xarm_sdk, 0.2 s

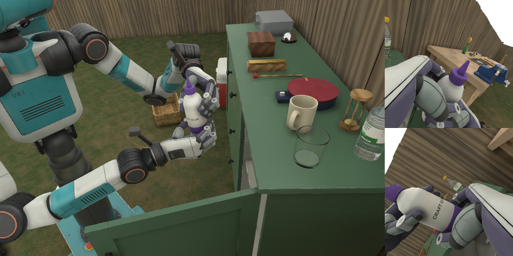R 455 297 917, -26 95 16, 97 25 6, 42, tips 15 14 122, 22 71 123, 5 71 122, -12 73 119, -27 71 108. L 451 271 973, 37 -82 -43, -93 -34 -15, 39, tips 15 -17 122, 21 -69 123, 4 -72 123, -12 -74 120, -27 -72 108. Camera 867 -84 1335, -61 50 -61, 68 73 -7
right.set_servo_cartesian([455.5, 296.8, 917.4, 21.9, -80.4, -96.9])
right.set_gripper_position(381)
right.move_thumb(15.1, 14.4, 121.8)
right.move_index(22.1, 71.5, 122.5)
right.move_middle(4.6, 70.8, 122.4)
right.move_ring(-12.4, 72.8, 118.6)
right.move_little(-27.0, 70.6, 108.0)
left.set_servo_cartesian([451.4, 270.8, 973.2, -161.0, -62.8, -86.9])
left.set_gripper_position(356)
left.move_thumb(15.2, -16.6, 122.1)
left.move_index(20.8, -69.4, 122.5)
left.move_middle(3.7, -71.7, 123.2)
left.move_ring(-12.3, -73.8, 119.7)
left.move_little(-27.2, -72.4, 107.9)

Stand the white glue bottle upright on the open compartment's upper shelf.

right.set_servo_cartesian([455.3, 296.7, 917.0, 21.7, -80.5, -96.7])
right.set_gripper_position(565)
right.move_thumb(15.1, 6.4, 121.8)
right.move_index(21.1, 85.5, 123.5)
right.move_middle(4.6, 85.8, 123.4)
right.move_ring(-12.4, 85.8, 119.6)
right.move_little(-27.0, 82.6, 106.0)
left.set_servo_cartesian([451.2, 271.1, 974.0, -161.0, -62.8, -86.9])
left.set_gripper_position(222)
left.move_thumb(17.4, -47.5, 112.6)
left.move_index(20.6, -55.8, 119.7)
left.move_middle(4.1, -62.3, 120.5)
left.move_ring(-12.6, -69.6, 119.2)
left.move_little(-27.2, -72.6, 108.0)
